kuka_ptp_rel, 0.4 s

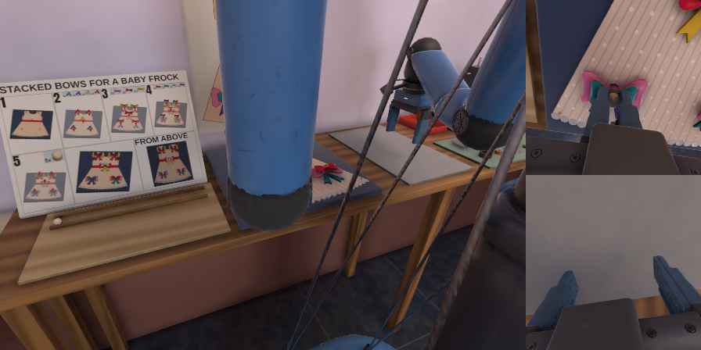R joints 26 0 112 0 -112 66, 391 -368 69, 0 0 -100, -100 3 0, 94. L joints -22 -7 116 0 -109 20, 361 99 51, 0 0 -100, -4 -100 0, 14. Torso joints 747. Base. Camera -182 334 389, 80 -33 -50, -39 -92 -1

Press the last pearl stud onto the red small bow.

L: GRIP(23.8)
